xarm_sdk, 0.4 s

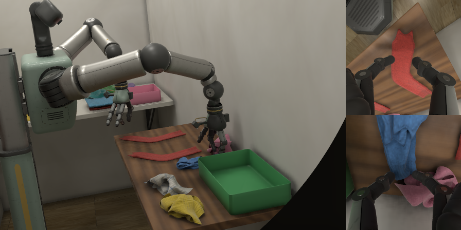R 623 -257 43, 0 0 -100, -14 99 0, 30, tips 0 -24 145, 23 103 129, 0 23 147, -23 100 132. L 362 194 92, 0 -1 -100, 72 70 -1, 30, tips 0 25 145, 23 -103 129, 0 -23 147, -23 -100 131. Base. Camera -3 -1859 686, 27 92 -27, 95 -30 -9
right.set_servo_cartesian([622.6, -257.3, 43.1, 179.9, -0.3, -171.9])
right.set_gripper_position(200)
right.move_thumb(0.0, -24.2, 145.1)
right.move_index(23.0, 102.9, 128.8)
right.move_middle(0.0, 23.1, 146.6)
right.move_ring(-23.0, 99.9, 131.6)
left.set_servo_cartesian([362.4, 194.0, 92.4, -179.6, 0.2, 134.1])
left.set_gripper_position(205)
left.move_thumb(0.0, 24.9, 144.9)
left.move_index(23.0, -103.0, 128.7)
left.move_middle(0.0, -23.3, 146.8)
left.move_ring(-23.0, -100.3, 131.3)
base.move(0.0, 0.0, 0.0)

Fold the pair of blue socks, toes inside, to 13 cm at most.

right.set_servo_cartesian([623.9, -257.2, 32.9, 180.0, 0.2, -170.7])
right.set_gripper_position(201)
right.move_thumb(0.0, -24.4, 145.0)
right.move_index(23.0, 102.8, 128.9)
right.move_middle(0.0, 23.3, 146.5)
right.move_ring(-23.0, 103.8, 127.7)
left.set_servo_cartesian([362.4, 193.8, 92.5, -179.6, 0.2, 134.1])
left.set_gripper_position(203)
left.move_thumb(0.0, 24.5, 144.9)
left.move_index(23.0, -102.2, 128.6)
left.move_middle(0.0, -23.6, 146.8)
left.move_ring(-23.0, -103.5, 129.0)
base.move(0.1, 0.1, 0.0)
